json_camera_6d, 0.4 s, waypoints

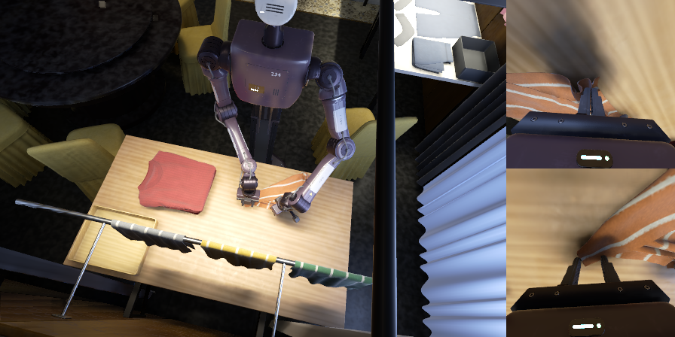R -29 185 1531, -6 57 82, 99 12 -2, 38. L 126 206 1507, -15 29 95, -85 46 -27, 2. Base. Camera 2265, 4 -45 -89
{"right": {"position": [-0.029, 0.185, 1.531], "rotation": [0.111, -0.813, 0.572, 0.992, 0.123, -0.018], "gripper": 0.038}, "left": {"position": [0.126, 0.206, 1.507], "rotation": [0.511, 0.842, -0.173, -0.846, 0.458, -0.272], "gripper": 0.002}, "base": [0.000, 0.000, 0.000]}

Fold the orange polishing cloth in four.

{"right": {"position": [-0.030, 0.185, 1.534], "rotation": [0.111, -0.814, 0.571, 0.992, 0.125, -0.014], "gripper": 0.037}, "left": {"position": [0.126, 0.206, 1.507], "rotation": [0.511, 0.842, -0.173, -0.847, 0.458, -0.272], "gripper": 0.000}, "base": [0.000, 0.000, 0.000]}
